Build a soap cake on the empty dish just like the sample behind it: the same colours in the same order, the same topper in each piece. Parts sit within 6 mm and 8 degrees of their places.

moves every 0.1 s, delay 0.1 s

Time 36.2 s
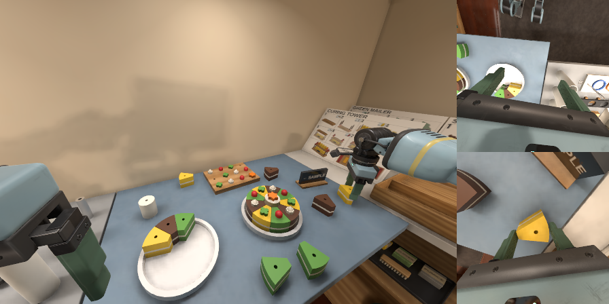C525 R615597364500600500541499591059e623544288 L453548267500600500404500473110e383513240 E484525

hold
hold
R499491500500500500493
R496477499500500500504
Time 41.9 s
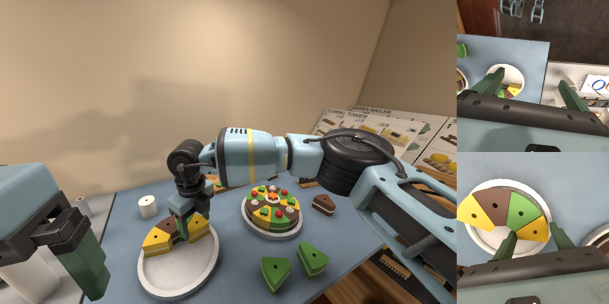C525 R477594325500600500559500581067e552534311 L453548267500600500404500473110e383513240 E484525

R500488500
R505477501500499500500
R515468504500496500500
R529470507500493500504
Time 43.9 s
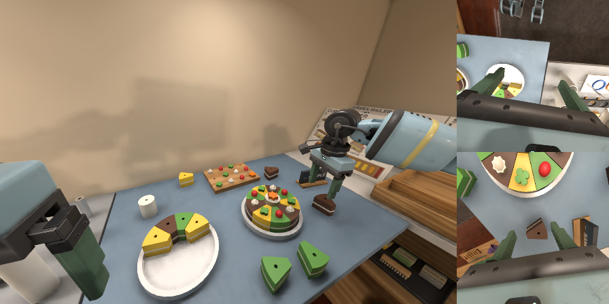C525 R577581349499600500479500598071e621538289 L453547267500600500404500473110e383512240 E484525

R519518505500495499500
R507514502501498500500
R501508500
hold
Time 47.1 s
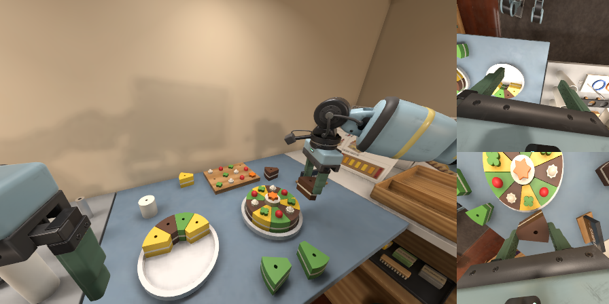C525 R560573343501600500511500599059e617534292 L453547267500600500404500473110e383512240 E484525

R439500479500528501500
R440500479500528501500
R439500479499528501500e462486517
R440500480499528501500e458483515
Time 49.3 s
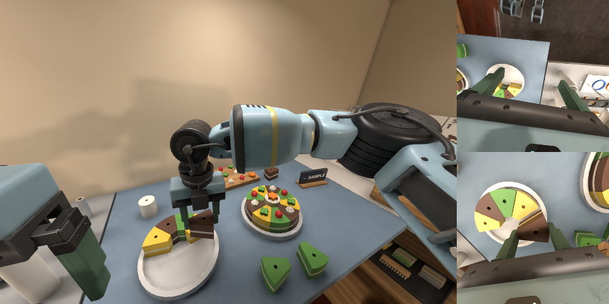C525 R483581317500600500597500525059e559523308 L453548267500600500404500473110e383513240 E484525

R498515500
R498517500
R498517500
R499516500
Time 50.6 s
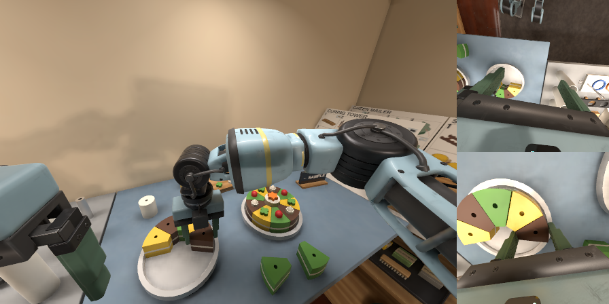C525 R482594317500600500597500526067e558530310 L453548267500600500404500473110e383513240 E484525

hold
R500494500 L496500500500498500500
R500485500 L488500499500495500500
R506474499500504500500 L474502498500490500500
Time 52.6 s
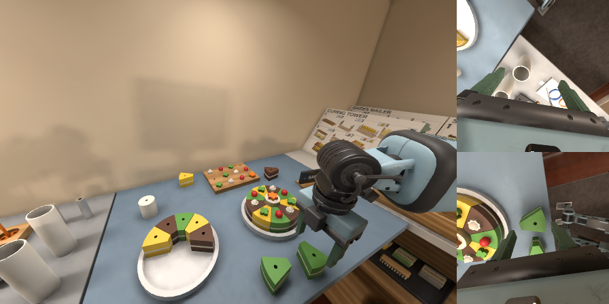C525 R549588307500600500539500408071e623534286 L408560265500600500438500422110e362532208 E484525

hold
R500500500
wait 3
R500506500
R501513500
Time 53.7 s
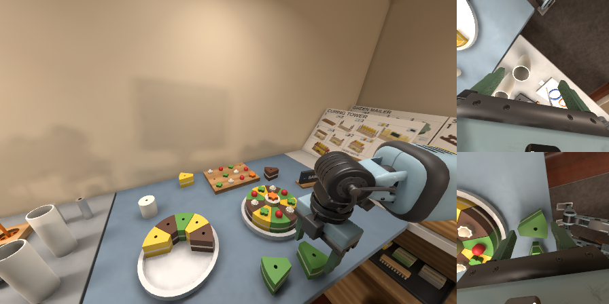C525 R550594307500600500540500408071e623537286 L408560265500600500438500422110e362532208 E484525

R500507499
R500503500
hold
hold
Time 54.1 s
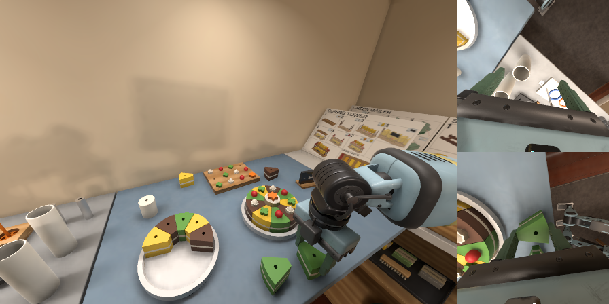C525 R550598307500600500540500408059e623538287 L408560265500600500438500422110e362532208 E484525

R500501500500500500493
R500501500500500500504
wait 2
R500491500e501493498
R499479500
R496464500500499500500
R491455500500497500500
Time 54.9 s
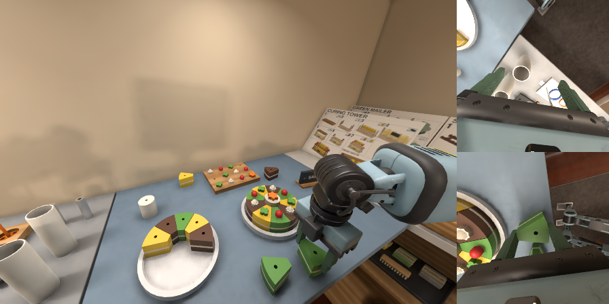C525 R549594307500600500540500408059e623536286 L408560265500600500438500422110e362532208 E484525

R477459500500493500500
R461470500500489500500e466474521
R448485500500484500500e455476527
R440495500500481500500e446480529
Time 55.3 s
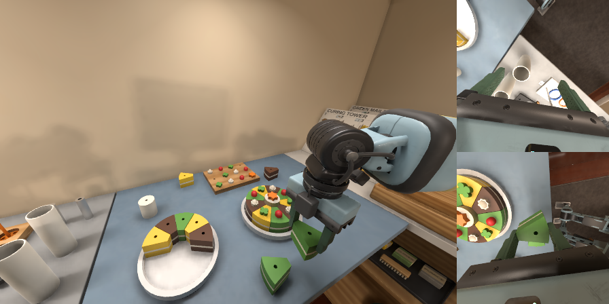C525 R540578307500600500548500413059e615527291 L408560265500600500438500422110e362532208 E484525

R438500500500481500500
R437501500500481501500
R437501500501481501500
R437502500501481501500
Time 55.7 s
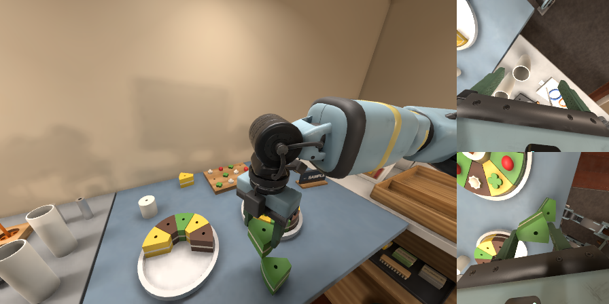C525 R514576307501600500571499429059e590521303 L408560265500600500438500422110e362532208 E484525

R440505500500481501500
R446510500500483501500e447504506
R460511501501488501500
R475508501501492501500
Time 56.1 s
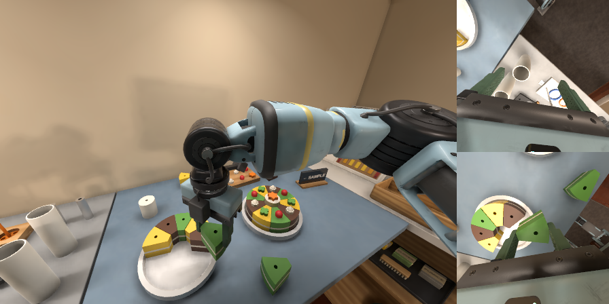C525 R489578307500600499587499451059e565522308 L408560265500600500438500422110e362532208 E484525

R488504501
R497501501500499500500
hold
hold
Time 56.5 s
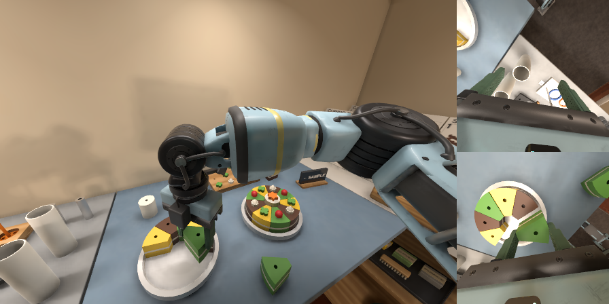C525 R482580307500600500591500458059e559523308 L408560265500600500438500422110e362532208 E484525

R500500500
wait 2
R500504501
R500508502
R500513502
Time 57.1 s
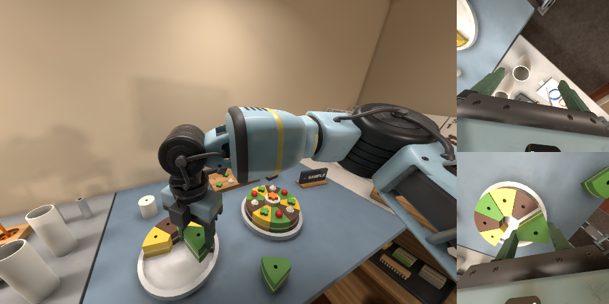C525 R482581307500600500591500458059e559523308 L408560265500600500438500422110e362532208 E484525

R499515501
R498517500
R498516500
R499517500
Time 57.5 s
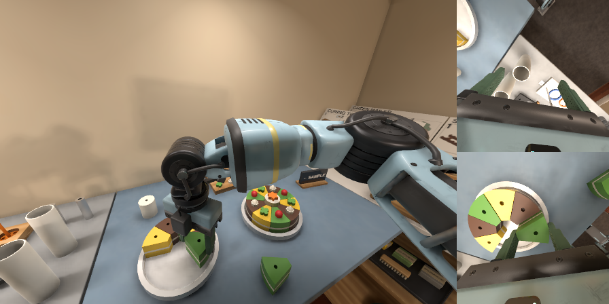C525 R482587308500600500591500458059e558526309 L408560265500600500438500422110e362532208 E484525

R500516500
R500512500
R500507500
R500503500
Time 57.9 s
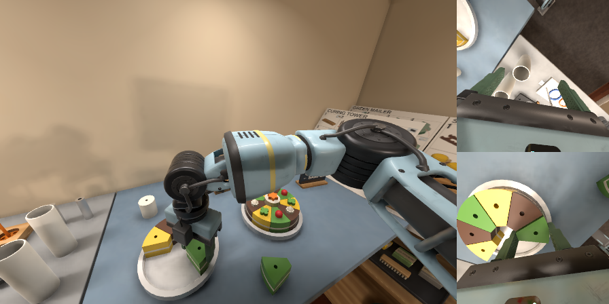C525 R481594308500600500591500458059e557530310 L408560265500600500438500422110e362532208 E484525

hold
hold
R500501500500500500510
R500501500500500500508
hold
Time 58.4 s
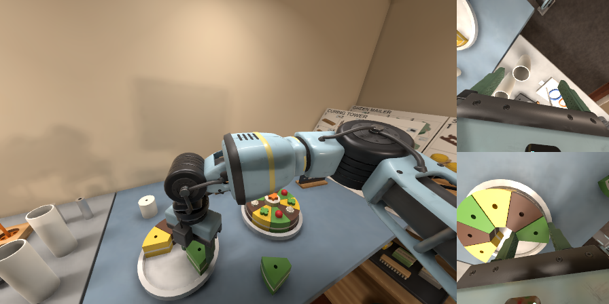C525 R481594308500600500591500458064e557530310 L408560265500600500438500422110e362532208 E484525

hold
R500494500
R500484500
R507476499500497500500
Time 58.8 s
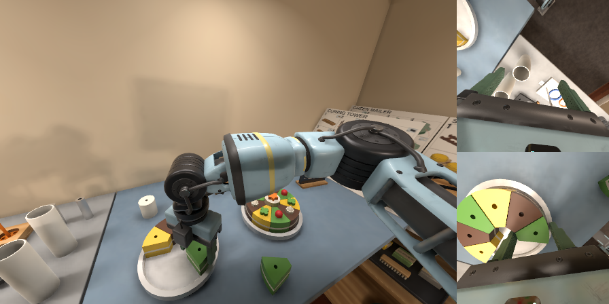C525 R481594308500600500591500458067e557530310 L408560265500600500438500422110e362532208 E484525

R518474497500491500500
R534479495500485500503
R549490492500478500500
R558498490500473500500e558501494
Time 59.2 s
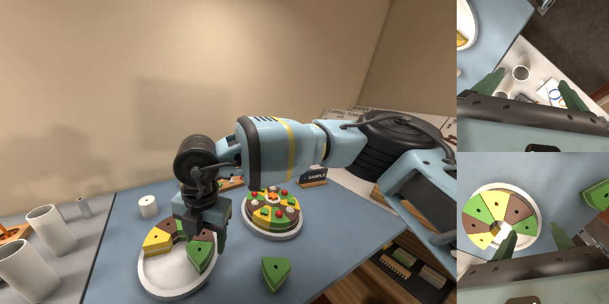C525 R489584307500600500595500469070e566526309 L408560265500600500438500422110e362532208 E484525

R562500489500471500500
R560502489500473500500
R555506490500475500500
R542509493499481499500
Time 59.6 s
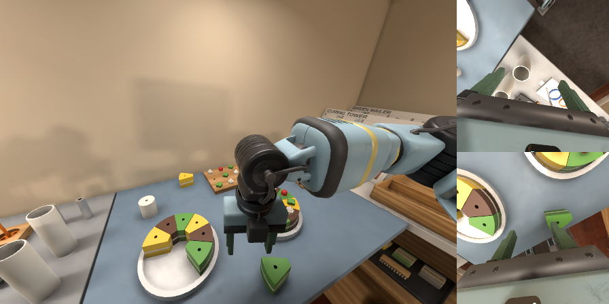C525 R514584302499600501600501509070e591528305 L408560265500600500438500422110e362532208 E484525

R525512496499488499500
R511510498500494499500
R504506499
hold
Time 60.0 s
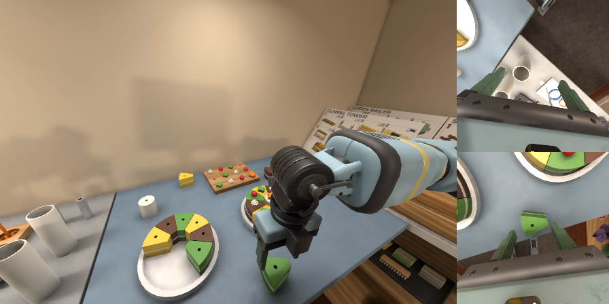C525 R527588300500600500596500529070e603533301 L408560265500600500438500422110e362532208 E484525

hold
hold
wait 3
R501505500
R502511500
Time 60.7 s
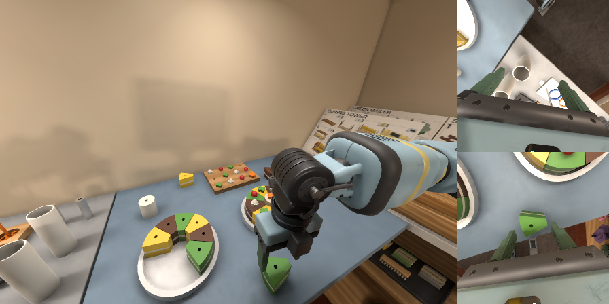C525 R527589300500600500596500529070e604534301 L408560265500600500438500422110e362532208 E484525

R502516500
R501517500
R500515500e501505501
R500512500500500500483e500503501
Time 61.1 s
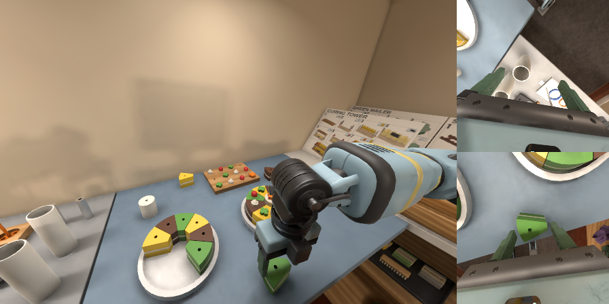C525 R528595300500600500596500529070e604537301 L408560265500600500438500422110e362532208 E484525

R500507499e501500500
hold
R500502500
hold
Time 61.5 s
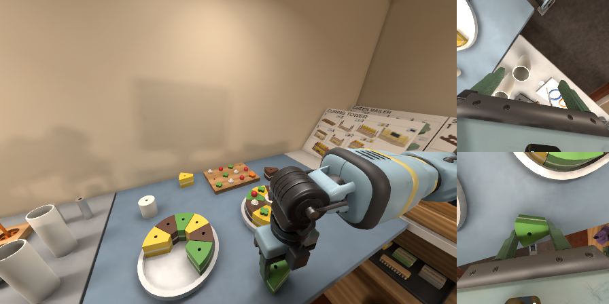C525 R528597300500600500596500529059e604537301 L408560265500600499438500422110e362532208 E484525

R500502500500500500493
R500502500500500500504
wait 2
R500492500
R498480500
R488464501500499500500
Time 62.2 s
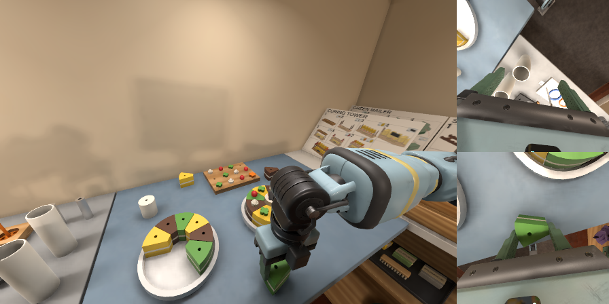C525 R528596299500600500596500529059e604536301 L408560265500600500438500422110e362532208 E484525

R476454502500497500500
R460458503500495500500
R447471504500494500500e447478514
R440486505500493500500e439483513
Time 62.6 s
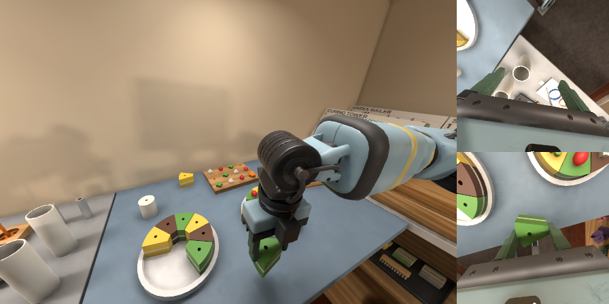C525 R518580301500600500595500533059e594528304 L408560265500600500438500422110e362532208 E484525

R437495505500492500500
R438501505500492501500
R437501505501492501500
R437501505501492501500
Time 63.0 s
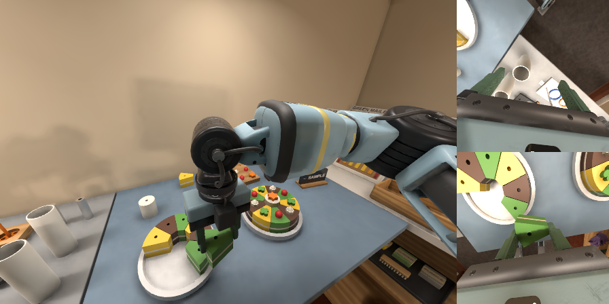C525 R492576303500600499590500543059e568524309 L408560265500600500438500422110e362532208 E484525

R438501505501492500500
R444504505501493501500
R453507504500494501500
R469510503500496501500
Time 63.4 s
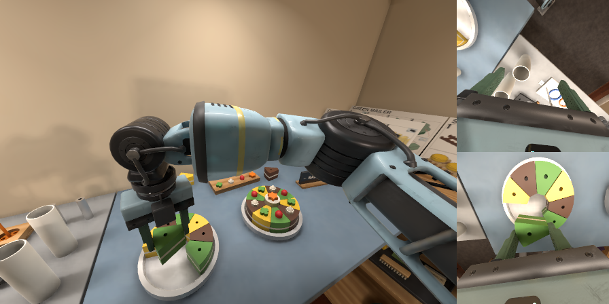C525 R466577305501600500585500553059e542526306 L408560265500600500438500422110e362532208 E484525

R483511503501498501500
R494508503
hold
R500500500500500500500
